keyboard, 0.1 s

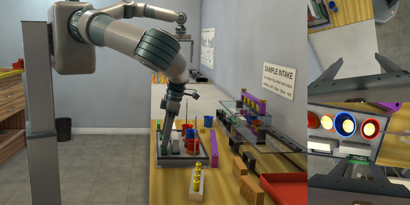R 45 403 1116, -20 98 0, 0 0 -100, 79. L 168 156 1890, 0 100 0, -100 0 6, 128. Base. Camera 483, 0 22 98, 100 0 0

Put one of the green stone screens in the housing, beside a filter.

R> s1 z11
